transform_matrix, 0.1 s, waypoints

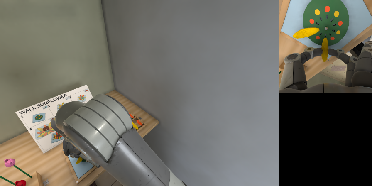R 380 437 58, -10 1 -100, -28 -96 2, 15, tips 0 -22 158, 30 121 160, 0 17 161, -30 122 159. Base. Camera 26 146 751, 80 -10 -60, -13 -99 0
matrix: 0.955 -0.280 -0.095 0.380 -0.280 -0.960 0.008 0.437 -0.094 0.019 -0.995 0.058; gripper: 0.015; thumb: 0.000 -0.022 0.158; index: 0.030 0.121 0.160; middle: 0.000 0.017 0.161; ring: -0.030 0.122 0.159
base: 0.000 0.000 0.000

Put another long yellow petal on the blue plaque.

matrix: 0.950 -0.296 -0.095 0.380 -0.297 -0.955 0.010 0.437 -0.094 0.019 -0.995 0.051; gripper: 0.011; thumb: 0.000 -0.020 0.157; index: 0.030 0.123 0.158; middle: 0.000 0.015 0.160; ring: -0.030 0.123 0.158
